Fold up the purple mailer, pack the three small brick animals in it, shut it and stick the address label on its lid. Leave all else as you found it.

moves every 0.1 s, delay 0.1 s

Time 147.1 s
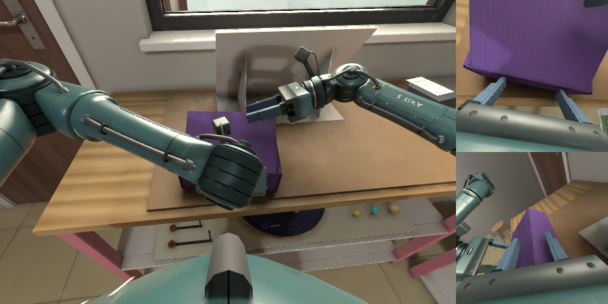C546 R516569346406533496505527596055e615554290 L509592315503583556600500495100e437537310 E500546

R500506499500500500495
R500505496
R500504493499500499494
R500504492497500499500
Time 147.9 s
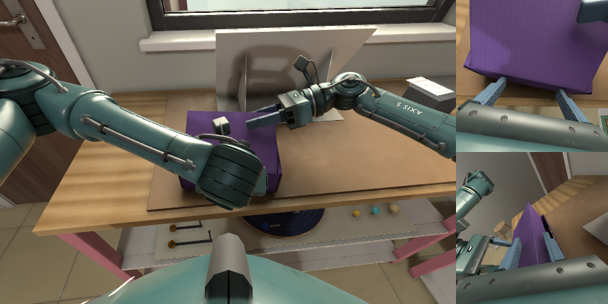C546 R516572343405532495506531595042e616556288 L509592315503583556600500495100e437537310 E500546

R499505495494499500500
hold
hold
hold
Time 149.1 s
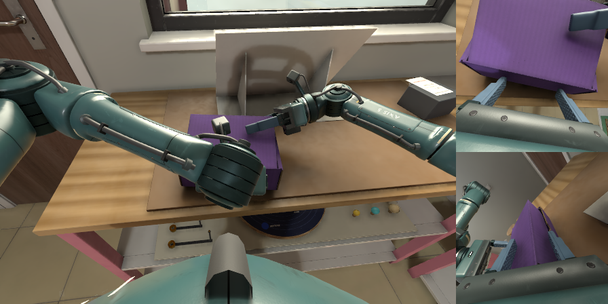C546 R516579346405528487504553584064e611559292 L509592316503583556600500495100e437537311 E500546

R500526506
R500530503
R500532499
R500533498
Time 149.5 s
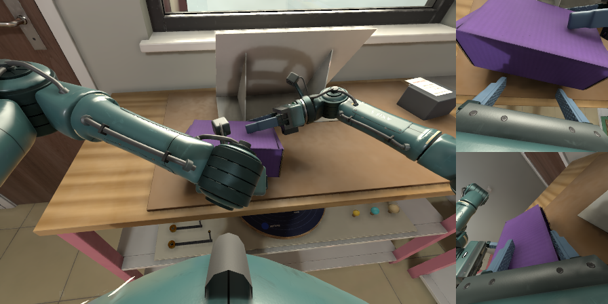C546 R516581351404525488503552585073e608562293 L509592316503583556600500495100e437537311 E500546

R500535497496499495500
R500538496
hold
R500503503499500500500 L500502503
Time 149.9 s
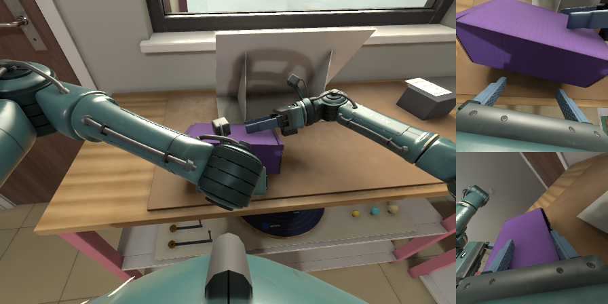C546 R516582351403523489503551586074e608563293 L509592316503583556600500495100e437537312 E500546

hold
hold
hold
hold
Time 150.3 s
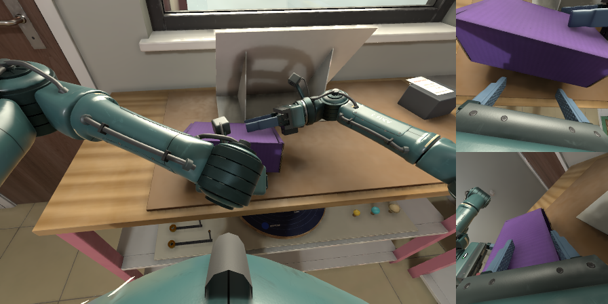C546 R516581351403522490503552585074e608563292 L509592316503583556600500495100e437537311 E500546

R500504499503500499500
R500504496506500498500
R499504494509500498500
R499504492511499498500
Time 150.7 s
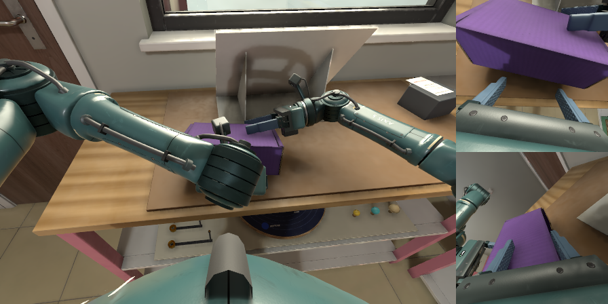C546 R516581350403523491503549587074e609563291 L509592316503583556600500495100e437537310 E500546

R499505490513499498500
R500505489514500498500
R500505490514500498500
R500505491513499499500
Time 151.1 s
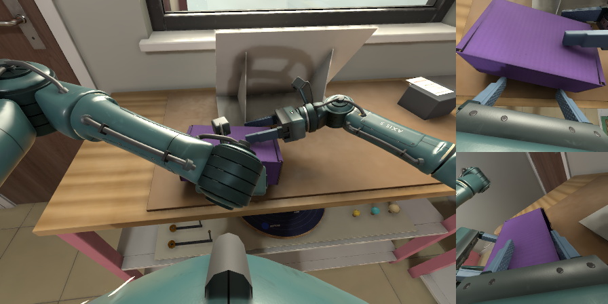C546 R516582345403526496504528596075e613564287 L509592316503583556600500495100e437537310 E500546

R500504492510499499500
R500502494508499499500
R500499496505499499500
R499496497503499499500
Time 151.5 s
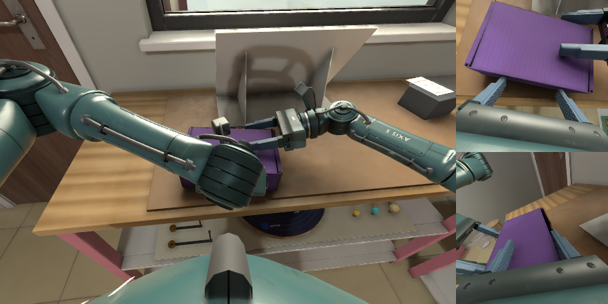C546 R516583342404527500504513599075e616565284 L509592315503583556600500495100e437537310 E500546

hold
R500499498
hold
hold
R499502499503500496500
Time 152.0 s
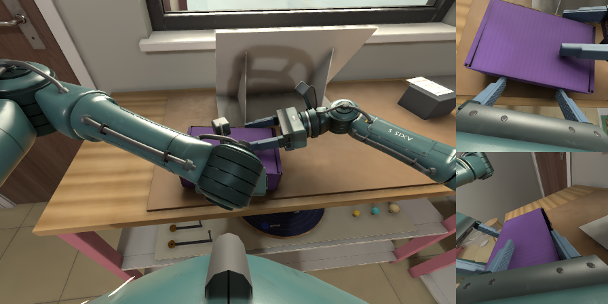C546 R516582342404528500504511599075e616565283 L509592315503583556600500495100e437537310 E500546

R499504499508501492500
R500505499512501493500
R500507499515500495500e505496496 L500500502
R500510500519500496500e506499494
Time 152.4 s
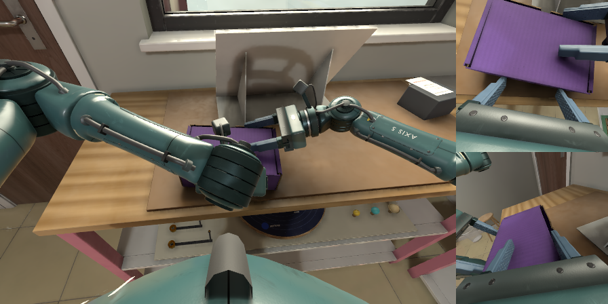C546 R515582342406533504505503600076e618563284 L509592315503583556600500495100e437537311 E500546

R500511501523500496500
R501513502524500495500
R501514503523501494500
R501513505518501494500
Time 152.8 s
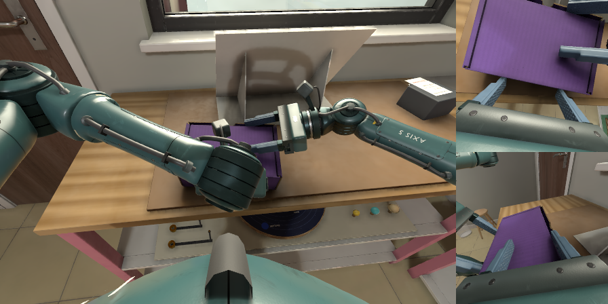C546 R515580340405531508505489599075e620562282 L509592315503583555600500495100e437537311 E500546

R501511507511501494500
R501507508504501495500
R501502507499501496500
R500499504501500496500
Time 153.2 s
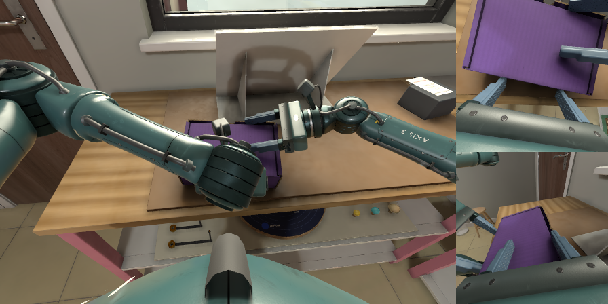C546 R515579340406532509505487599075e620561281 L509592315503583555600500495100e437537310 E500546

R500498502504500497500
hold
hold
hold
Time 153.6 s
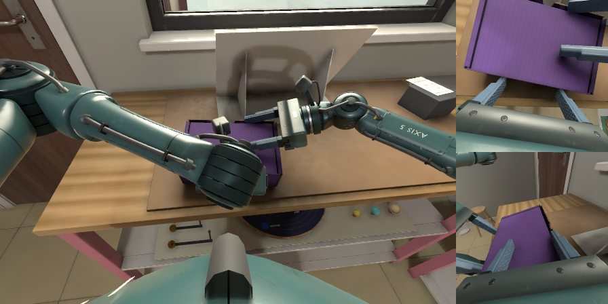C546 R515579341406534509504487599075e619560282 L509592316503583556600500495100e437537310 E500546

hold
R501502502499501499500 L499493498498500500460
R501504504496501500500 L498483496496500499460
R500506506494500500500 L496474494495501499460
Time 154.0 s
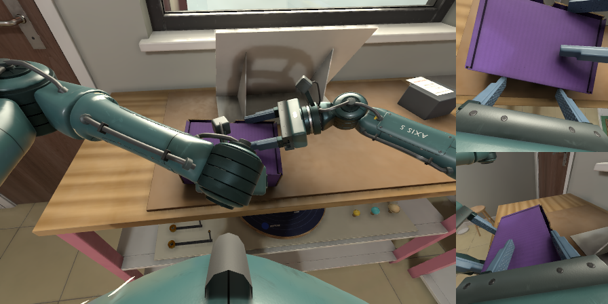C546 R515579341407534509505487599075e620560282 L509592315503583556600500495100e437536310 E500546

R500507506493500500500 L495470496493501499460
R500507505494500500500 L494474507491500498460
R500506505495500500500 L494482520490500498460
R500505504496500500500 L494489529490501498460
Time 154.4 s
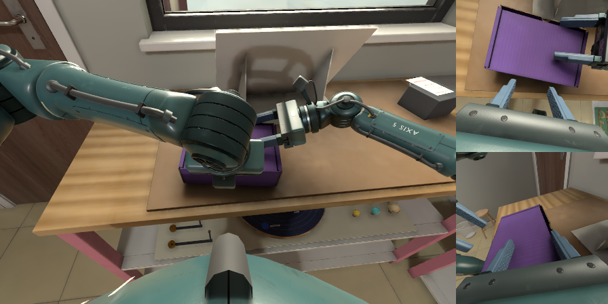C546 R515581344406535505505498600075e617561285 L507579315505588546600497495060e431531309 E500546

R500503502498500500500 L495493533490501497460
R500502501 L496496536490501497460
L498498536491501498467
L503503535492500499500
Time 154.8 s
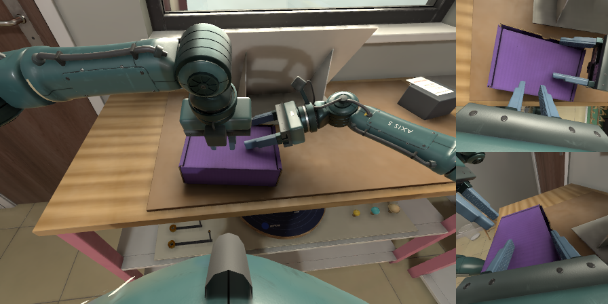C546 R515583345406535503505503600075e616561286 L504575329509594532600493494024e425532307 E500546

L507508535494500499500
L510511534496500499500
L510513532497500499500
L507515522498500499500
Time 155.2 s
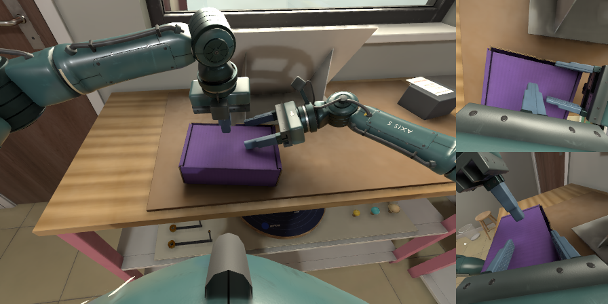C546 R515583345406535503505503600075e616561286 L507578345510597522599490495000e430534309 E500546

L504516512
L502518505
L501518502500500500500
L500517500e500506500
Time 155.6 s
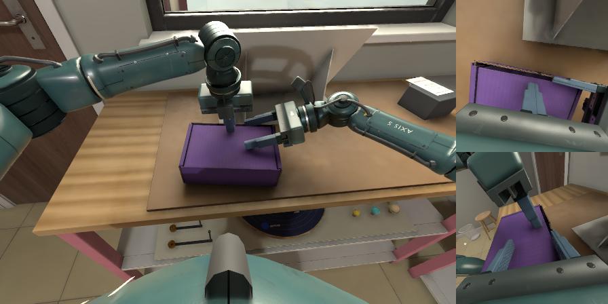C546 R515583345406535503505503600075e616562286 L508584351511597520599490495000e434538310 E500546

L500520500e500505500
L499522499
L499523499
L498523498
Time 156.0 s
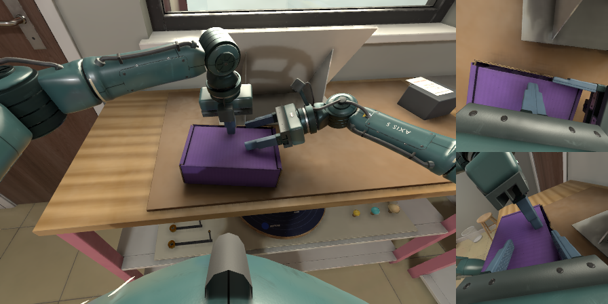C546 R516584345406535503506508599077e616562286 L509586352512597521599489494000e434538310 E500546

hold
hold
R498492499 L499523498
R498488499
R498485499
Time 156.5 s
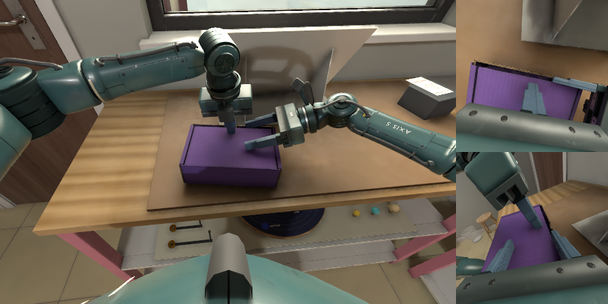C546 R516584346407536503506508599077e616562286 L509586352513597522599488494000e434538310 E500546

R498481500
R498478500 L498523499
R497476501
R497476501
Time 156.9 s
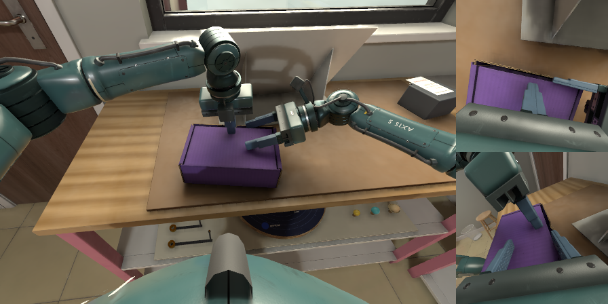C546 R516583345408538503506508599076e616560286 L509586352513597521599488494000e434538310 E500546

hold
hold
hold
R497479502507499499500
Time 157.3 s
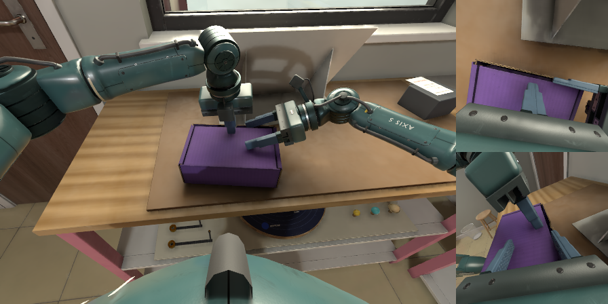C546 R516583345408540502506508599076e616559287 L509586352513597521599488494000e434538310 E500546

R497479502506498493500
R497480502506498489500
R497481502506498487500e496471511
R497481502506498486500e494469512
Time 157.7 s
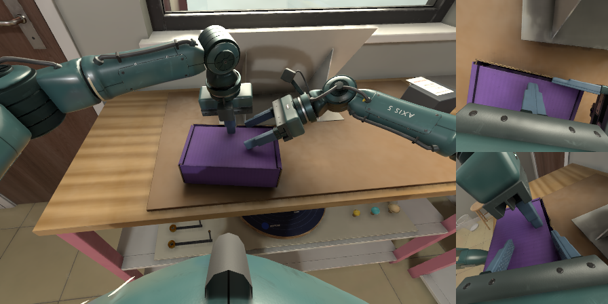C546 R516583345416555501506508599076e615554290 L509586352513597521599488494000e434538310 E500546

R497481503505498486500
R498481503505498489500
R498480503506498494500
R498480503506499502500
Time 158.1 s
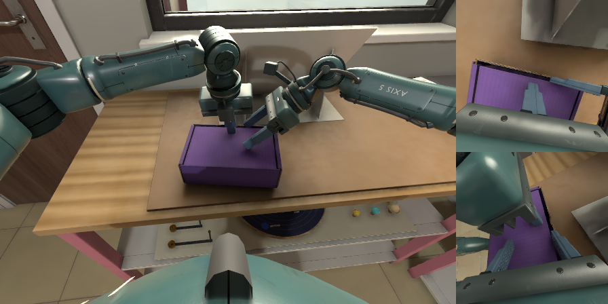C546 R516584345431572499506508600076e611544295 L509586352513597521599488494000e434538310 E500546

R498479503507499509500
R498478503507500516500
R497476503507500521500
R497477503508500523500
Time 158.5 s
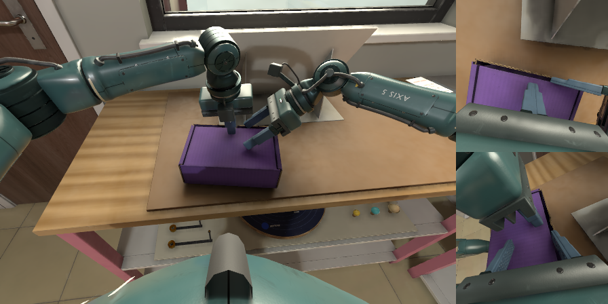C546 R516583345424565499506508600076e612546294 L509586352513597520599488494000e434538310 E500546

R497477503508500523500
R497477503508500521500
R501493501505501516500
R501502502502501510500
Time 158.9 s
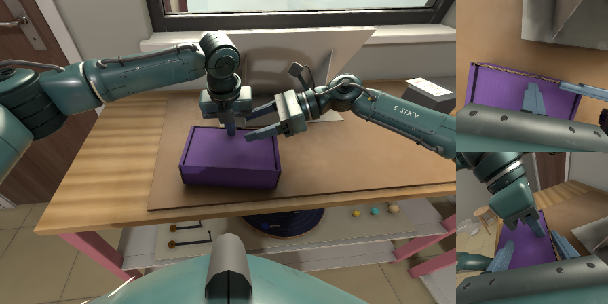C546 R515577345409541503505503600075e616555289 L509587352513597521599488494000e434539311 E500546

hold
hold
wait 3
R500502503
hold
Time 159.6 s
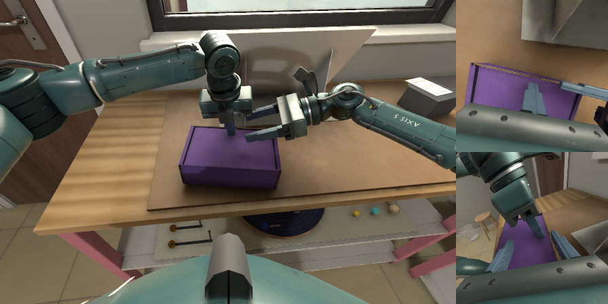C546 R515577345406535504505502600075e617559287 L509587352512597521599489494000e434539310 E500546

hold
hold
R503499502 L497512498
R506495502 L496503497
R509491500 L493487495
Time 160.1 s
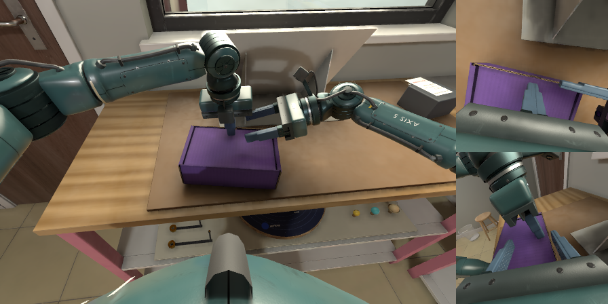C546 R515577346406535504505502600075e617559287 L509587352512597521599489494000e434539310 E500546

R511488498 L492472494
R513487498 L495469495
R513488499 L497478496
R511490500 L498489499
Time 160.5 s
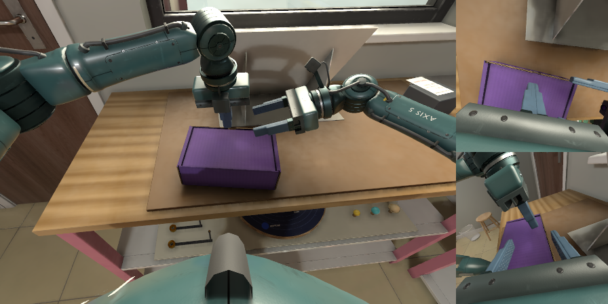C546 R521572345406535504505502600075e620556284 L506578349511597520599489495000e431534309 E500546

R507493499
R503497499
hold
hold
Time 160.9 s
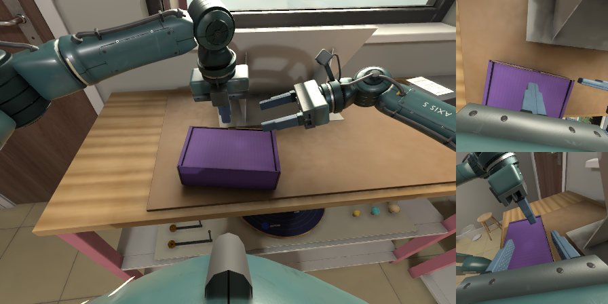C546 R524569345406535504505502600075e621555283 L506575349511597520599490495000e431533309 E500546

hold
hold
hold
R500500499
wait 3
L500500500 B501498498
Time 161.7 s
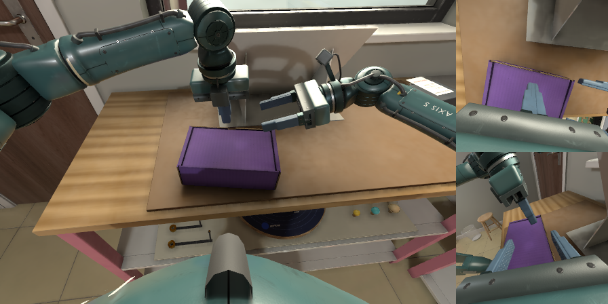C546 R524569344406535504505502600075e621555282 L506575349511597520599490495000e431533309 E500546

B502494492
R501501500 B504488484
B507481476
B509475469
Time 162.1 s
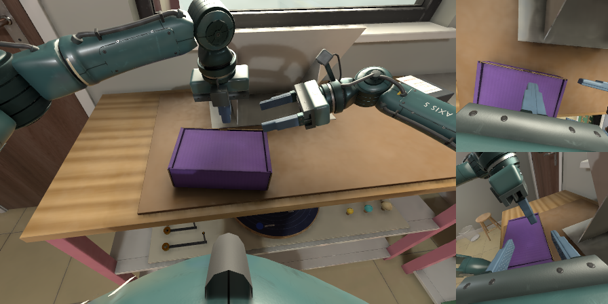C546 R524569344407535504505502600075e622555282 L506575349511597520599489495000e431533309 E500546

B511471463
B511468459
B512466457
B512466456
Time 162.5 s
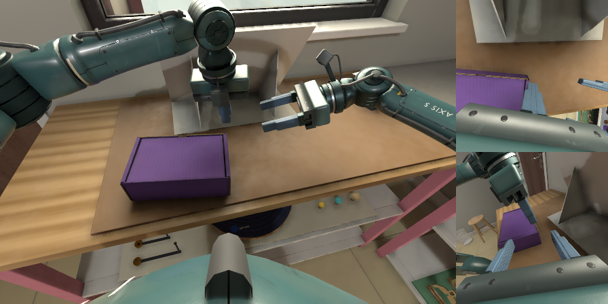C546 R524569344406535504505502600075e619555283 L506575349511597520599489495000e428533307 E500546

B512467457
B511469460
B510472465
B508477470
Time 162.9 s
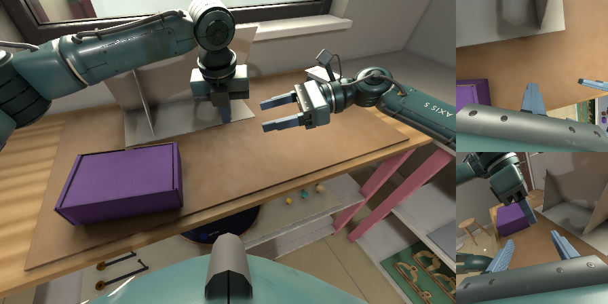C546 R524569344406535504505502600075e619555283 L506575349511597520599490495000e428533307 E500546

B506482477
B504488484
B502494493
B503496494
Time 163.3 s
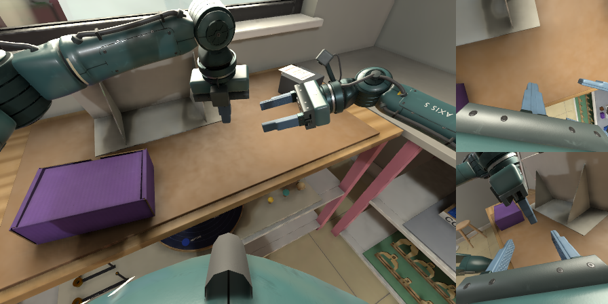C546 R524569344406535504505502600075e621555282 L506575349511597520599490495000e430533309 E500546

B508492486
B514484474
B520476464
B524471455
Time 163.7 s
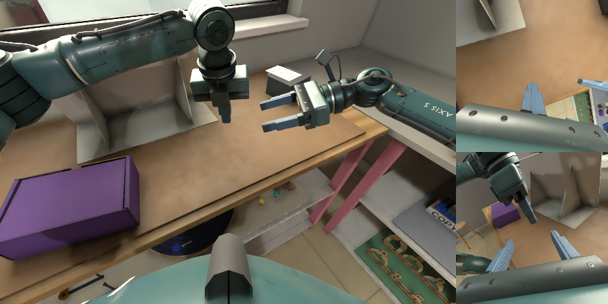C546 R524569344407535504505502600075e622555282 L506575349512597520599489495000e432533309 E500546

B526468450
B527466448
B527466449
B525468452
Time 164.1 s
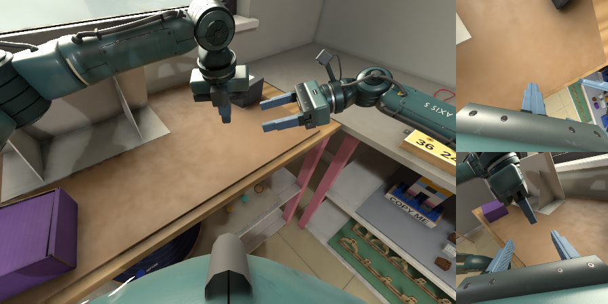C546 R524569344406535504505502600075e618555283 L506575349511597520599490495000e428533306 E500546

B522473458
B517479467
B512486478
B506494489
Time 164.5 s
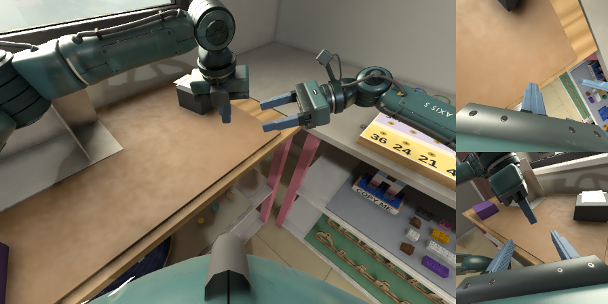C546 R524569344406535504505502600075e621555282 L506575349511597520599490495000e431533309 E500546

hold
hold
hold
hold
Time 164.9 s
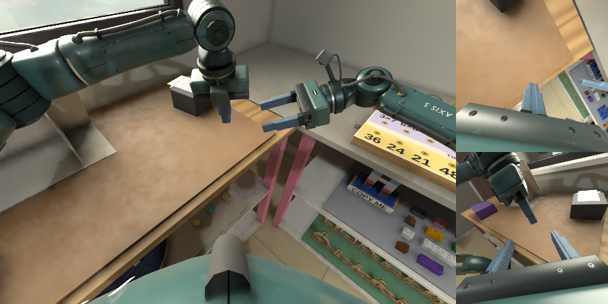C546 R524569344406535504505502600075e622555282 L506575349511597520599490495000e431533309 E500546

hold
L498493502501498498530
L493486508502495496500
L479488522505487488500
L467494536509479479500
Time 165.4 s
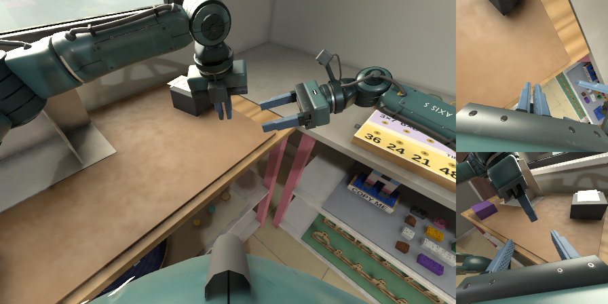C546 R524569344406535504505502600075e621555282 L504572351513597522599487498012e429532309 E500546

L459496543510475475500
L459495543511475475500
L458495544511475475500
L457495544511475475500
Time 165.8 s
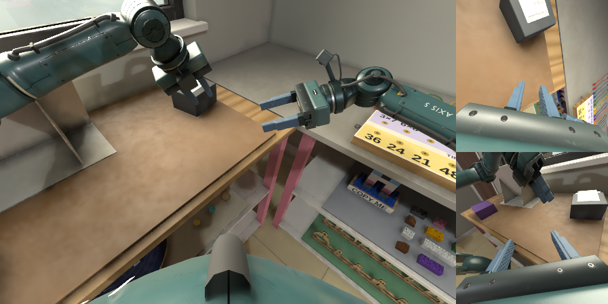C546 R524569344406535504505502600075e621555282 L491570365531586540587458523030e411540301 E500546

L456495544511474476500
L456494543511474476500
L455494543511475475500e488514488
L457496541510476476500e493514491
